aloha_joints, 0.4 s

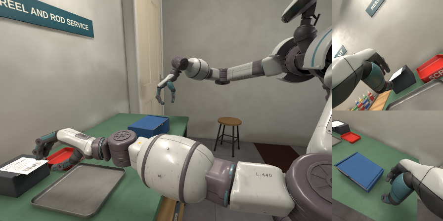R joints 96 48 -62 106 67 -79 55, 753 -151 989, -21 22 -95, 98 5 -20, 46, tips 21 25 153, 30 91 155, 6 91 155. L joints 68 48 -40 80 -24 -28 74, 985 484 925, 75 22 -63, -64 -1 -77, 33, tips 21 -31 153, 30 -85 154, 5 -84 154. Torso joints 424. Base. Camera 518 856 1211, 23 -94 -27, -97 -23 -1
[1.189, 0.843, -0.700, 1.393, -0.411, -0.481, 1.297, 0.28, 0.021, -0.031, 0.153, 0.030, -0.085, 0.154, 0.005, -0.084, 0.154, 1.679, 0.840, -1.074, 1.847, 1.163, -1.384, 0.954, 0.38, 0.021, 0.025, 0.153, 0.030, 0.091, 0.155, 0.006, 0.091, 0.155, 0.424, 0.000, 0.000, 0.000]

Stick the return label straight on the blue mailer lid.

[1.258, 0.737, -0.701, 1.206, -0.491, -0.395, 1.316, 0.28, 0.021, -0.031, 0.153, 0.030, -0.085, 0.155, 0.005, -0.084, 0.154, 1.679, 0.841, -1.073, 1.848, 1.164, -1.384, 0.955, 0.39, 0.021, 0.025, 0.153, 0.030, 0.091, 0.155, 0.006, 0.092, 0.155, 0.424, 0.000, 0.000, 0.000]
